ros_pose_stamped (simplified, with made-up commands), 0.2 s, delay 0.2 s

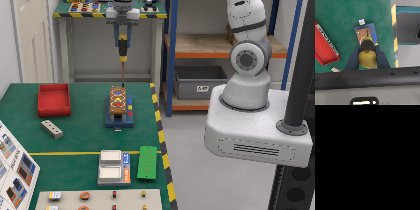R 498 -107 229, 0 -1 -100, -99 -12 0, 31. Base. Camera 135 1241 691, 15 -88 -45, -98 -19 4
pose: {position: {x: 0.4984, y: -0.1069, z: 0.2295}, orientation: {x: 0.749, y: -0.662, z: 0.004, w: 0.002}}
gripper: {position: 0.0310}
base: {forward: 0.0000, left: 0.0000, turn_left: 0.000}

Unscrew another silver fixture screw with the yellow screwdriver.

pose: {position: {x: 0.4960, y: -0.1078, z: 0.2283}, orientation: {x: 0.965, y: -0.263, z: 0.004, w: 0.001}}
gripper: {position: 0.0000}
